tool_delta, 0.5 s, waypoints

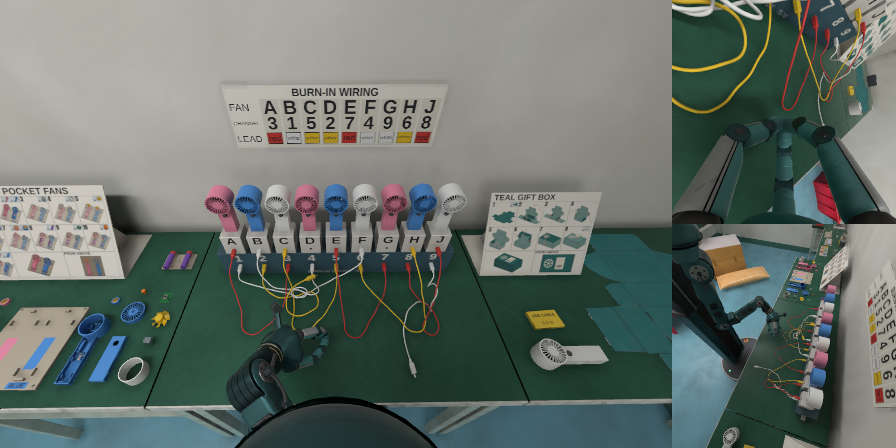R -34 690 275, 70 56 44, 70 -41 -58, 0, tips 0 -9 153, 5 3 153, -8 4 154. Base. Head 0 46. Camera 757, 0 72 70, 100 0 0

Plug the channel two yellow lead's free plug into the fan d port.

R562474496517470533529t500487499i515509500m488507499 B500500500
